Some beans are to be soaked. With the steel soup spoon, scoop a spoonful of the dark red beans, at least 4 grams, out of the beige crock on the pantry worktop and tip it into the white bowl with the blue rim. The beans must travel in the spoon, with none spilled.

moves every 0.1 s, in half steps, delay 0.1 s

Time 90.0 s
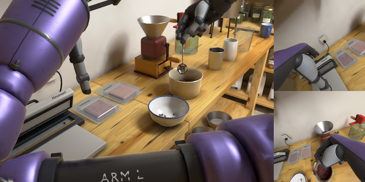C531 R550589519446567449457530585000t526572716i541588718m511588718r482575598l461573589e718545568 L440592430500600500576500436168t526519716i537318718m507317719r478316713l451319680e445566297

R529522563504504499500e525522494
R520536545e509520499
R513546530e499516502
R506548519
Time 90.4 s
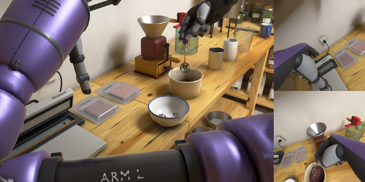C531 R555596533446568451458529586000t526572716i541588718m511588718r482575598l461573589e730551565 L440592430500600500577500436168t526519716i537318718m507317719r478316713l451319680e445566297

R504544512
R504532506
R504518501
R503506499
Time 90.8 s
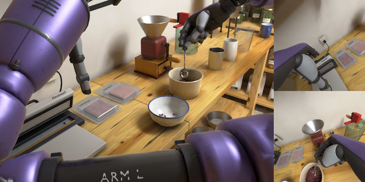C531 R556605536446568451458529586000t526572716i541588718m511588718r482575598l461573589e732555564 L440592430500600500577500436168t526519716i537318718m507317719r478316713l451319680e445566297

R501500498
hold
hold
hold
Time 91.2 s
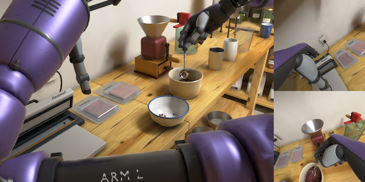C531 R556605536446569452459528587000t526572716i541588718m511588718r482575598l461573589e732555564 L440592430500600500577500436168t526519716i537318718m507317719r478316713l451319680e445566297

hold
hold
R502496501
hold
hold
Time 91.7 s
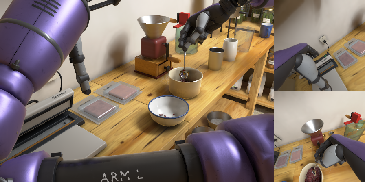C531 R556605536446569452459528587000t526572716i541588718m511588718r482575598l461573589e732555564 L440592430500600500577500436168t526519716i537318718m507317719r478316713l451319680e445566297

hold
R505502498499498502500
R510508495501498503500
R515514495501498504500
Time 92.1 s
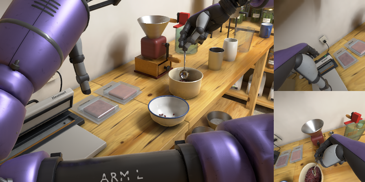C531 R556606536446569451458528586000t526572716i541588718m511588718r482575598l461573589e733555564 L439592430500600500577500436168t526519716i537318718m507317719r478316713l451319680e445566297

R515516495501496504500
R511518493499498504500
R508514496497500501500
R505512498
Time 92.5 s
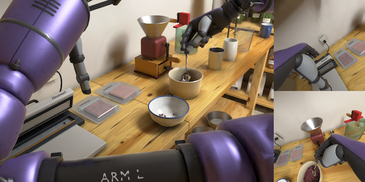C531 R558610535445567451456527586000t526572716i541588718m511588718r482575598l461573589e737558562 L440592430500600500577500436168t526519716i537318718m507317719r478316713l451319680e445566297

R501510496497500501500
R501510496496500501500
R501510496496500501500
R501508496496500501500
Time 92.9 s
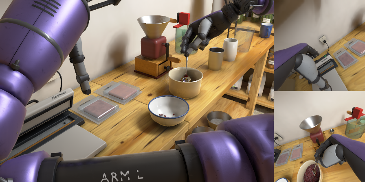C531 R558612535445566449456529585000t526572716i541588718m511588718r482575598l461573589e738559562 L440592430500600500577500436168t526519716i537318718m507317719r478316713l451319680e445566297

R502510494496500501500
R502510494496500501500
R502510494496500501500
R502508494495502502500
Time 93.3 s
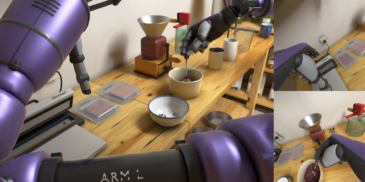C531 R558615534445564446455532584000t526572716i541588718m511588718r482575598l461573589e738560562 L440592430500600500577500436168t526519716i537318718m507317719r478316713l451319680e445566297

R500508494495502502500
R501508492495500502500
R501508492496500501500
R501508492496500501500
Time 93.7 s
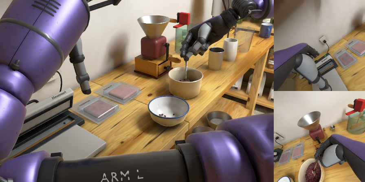C531 R558617532444561444455534582000t526572716i541588718m511588718r482575598l461573589e738561561 L440592430500600500577500436168t526519716i537318718m507317719r478316713l451319680e445566297

R501504490496500501500
R500504487496500501500
R500502487496500501500
R500502487496500501500
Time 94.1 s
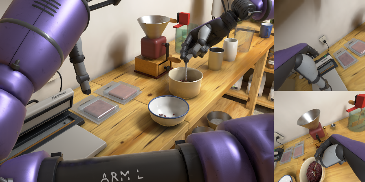C531 R557619530443558442455537581000t526572716i541588718m511588718r482575598l461573589e738562562 L440592430500600500577500436168t526519716i537318718m507317719r478316713l451319680e445566297

R500502489496500501500
R500504489493500502500
R501504492489500502500
R503502497486500504500
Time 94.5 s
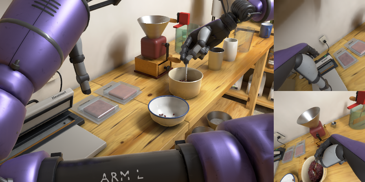C531 R557619528443555439454541579000t526572716i541588718m511588718r482575598l461573589e738562562 L440592430500600500577500436168t526519716i537318718m507317719r478316713l451319680e445566297

R504500501486500504500
R504496508484500503500
R504492512482500504500
R507488515482500504500
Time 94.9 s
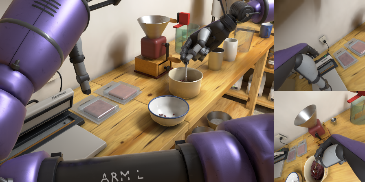C531 R557619528442546433453549574000t526572717i541588718m511588718r482575598l461573589e740563561 L440592430500600500577500436168t526519716i537318718m507317719r478316713l451319680e445566297

R507482517482502504500
R507478517481502506500
R505476517481500506500
R505476517480500503500
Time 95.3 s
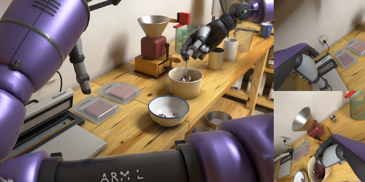C531 R558614532440533427452558566000t526572717i541588718m511588718r482575598l461573589e743564559 L440592430500600500577500436168t526519716i537318718m507317719r478316713l451319680e445566297

R505478515480500503500
R504480512482500504500
R505480510481500506500
R505480510481500506500
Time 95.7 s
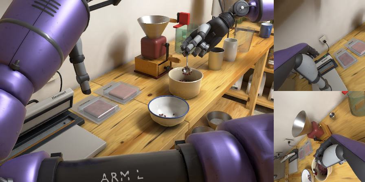C531 R558609535440520423450566556000t526572717i541588718m511588718r482575598l461573589e744565558 L440592430500600500577500436168t526519716i537318718m507317719r478316713l451319680e445566297

R505484510482502504500
R504486508482502504500
R504488506482500504500
R502488505486500504500
